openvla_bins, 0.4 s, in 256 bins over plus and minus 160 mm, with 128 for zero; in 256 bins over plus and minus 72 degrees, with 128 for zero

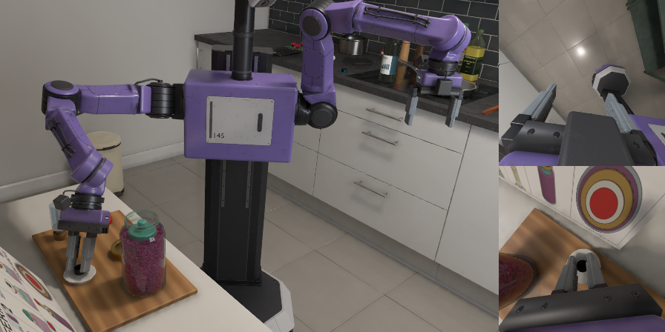R -369 215 1017, -10 99 -11, -99 -9 8, 21. L 453 -115 1187, -6 90 42, -100 -5 -3, 94. Base. Camera 687, 6 -90 -42

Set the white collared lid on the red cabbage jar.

131 93 112 128 126 127 0 128 128 128 128 128 128 255 128 128 128
